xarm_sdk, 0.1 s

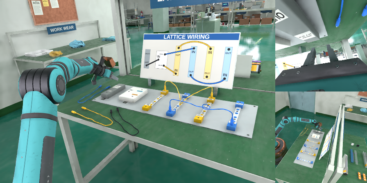R 1097 243 79, 74 -27 -62, 34 94 0, 38. Camera -28 -393 503, 85 36 -39, 35 -93 -9
arm.set_servo_cartesian([1097.0, 242.9, 79.4, -179.9, 52.0, 160.0])
arm.set_gripper_position(290)

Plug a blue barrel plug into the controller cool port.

arm.set_servo_cartesian([1105.5, 296.4, 61.5, -179.8, 50.9, 162.1])
